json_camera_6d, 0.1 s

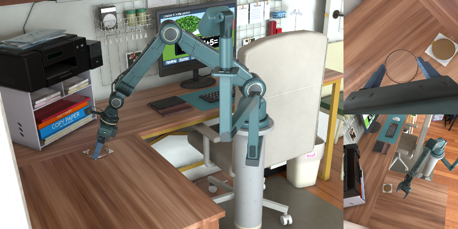R -287 134 1588, -39 85 35, -6 -40 91, 86. Camera 851, -5 -91 -41
{"arm": {"position": [-0.287, 0.134, 1.588], "rotation": [-0.918, -0.336, -0.209, -0.061, -0.400, 0.914], "gripper": 0.086}}

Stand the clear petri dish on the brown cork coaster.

{"arm": {"position": [-0.301, 0.108, 1.642], "rotation": [-0.919, -0.374, -0.123, 0.043, -0.405, 0.913], "gripper": 0.083}}
